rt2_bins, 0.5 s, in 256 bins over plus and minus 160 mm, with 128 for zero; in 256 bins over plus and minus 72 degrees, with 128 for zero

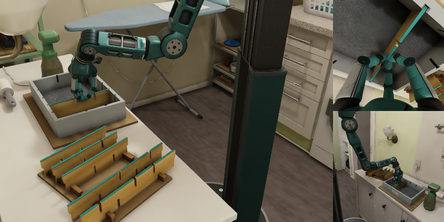R 518 -9 76, 12 3 -99, -47 88 -3, 0, tips 0 -13 153, 5 3 151, -6 3 149. Base. Camera 289 1136 689, -6 -86 -51, -100 7 0

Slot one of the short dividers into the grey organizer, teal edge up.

0 128 128 128 128 128 128 233 128 112 134 145 138 136 113 136 136 128 128 128
